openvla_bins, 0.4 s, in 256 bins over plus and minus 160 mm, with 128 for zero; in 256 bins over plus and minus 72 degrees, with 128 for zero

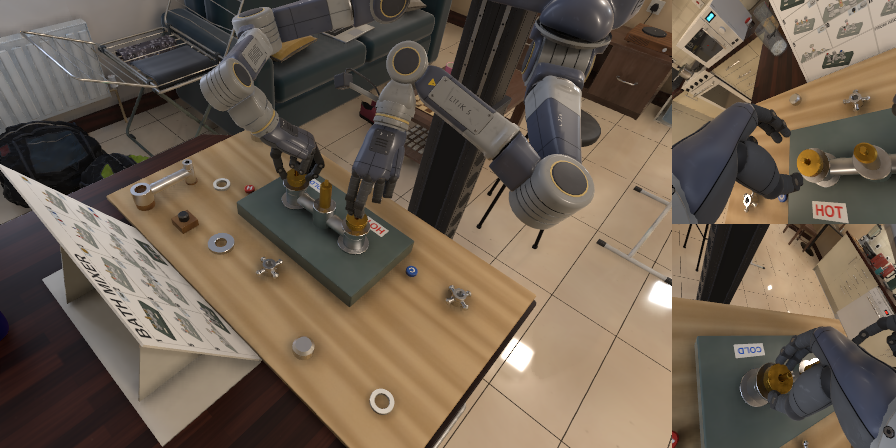R -83 -106 889, -6 69 72, 99 -5 12, 34, tips 15 22 124, 24 71 125, 6 72 125, -10 43 56, -22 42 51. L 48 -45 774, -8 70 71, 35 -64 68, 50, tips 15 -14 125, 24 -79 126, 7 -79 126, -10 -40 66, -22 -40 59. Base. Camera 713, 7 -68 -73

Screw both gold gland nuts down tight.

128 128 128 128 128 128 52 128 127 129 128 128 128 129 127 128 128 128 128 128 128 128 125 127 136 128 126 126 133 128 128 128 128 128 128 128 128 128 128 128 128 128 128 128 128 128 128
